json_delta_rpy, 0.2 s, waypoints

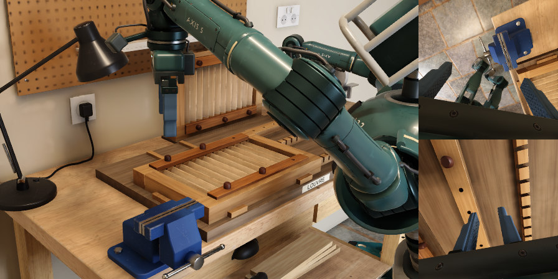R 390 -564 125, 0 1 -100, -91 42 1, 31. L 420 318 347, 0 0 -100, 50 -87 0, 110. Base. Camera 62 1058 621, 33 -87 -36, -93 -36 2

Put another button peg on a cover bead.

{"right": {"position": {"x": 6.8, "y": -89.2, "z": -11.2}, "rotation": {"roll": -0.8, "pitch": -0.1, "yaw": -0.1}}, "left": {"position": {"x": 0.2, "y": 0.0, "z": -0.3}, "rotation": {"roll": -0.3, "pitch": 0.3, "yaw": -0.2}}, "base": {"forward": 0.1, "left": 0.1, "turn_left": 0.0}}
